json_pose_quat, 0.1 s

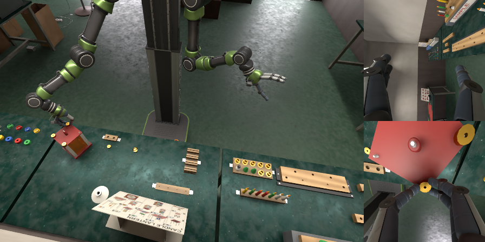R 512 -508 185, 0 -1 -100, 24 -97 1, 16, tips 0 -17 145, 12 16 146, -12 16 146. L 339 663 513, 49 86 -14, -8 -12 -99, 126, tips 0 75 145, 12 -74 147, -12 -74 147. Base. Camera 1081 280 1176, -58 -6 -81, -14 99 3
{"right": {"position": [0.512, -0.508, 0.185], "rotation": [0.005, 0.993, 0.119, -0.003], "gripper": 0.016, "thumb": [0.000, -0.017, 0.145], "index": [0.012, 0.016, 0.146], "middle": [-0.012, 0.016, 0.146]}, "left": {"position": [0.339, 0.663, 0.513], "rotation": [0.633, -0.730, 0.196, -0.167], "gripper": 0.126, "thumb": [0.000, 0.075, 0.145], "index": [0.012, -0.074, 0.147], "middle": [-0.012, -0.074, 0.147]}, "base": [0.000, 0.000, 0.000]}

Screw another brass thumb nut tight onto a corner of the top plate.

{"right": {"position": [0.512, -0.508, 0.187], "rotation": [0.002, 0.986, -0.168, -0.001], "gripper": 0.001, "thumb": [0.000, -0.009, 0.142], "index": [0.012, 0.010, 0.145], "middle": [-0.012, 0.010, 0.144]}, "left": {"position": [0.340, 0.663, 0.512], "rotation": [0.633, -0.730, 0.196, -0.168]}}
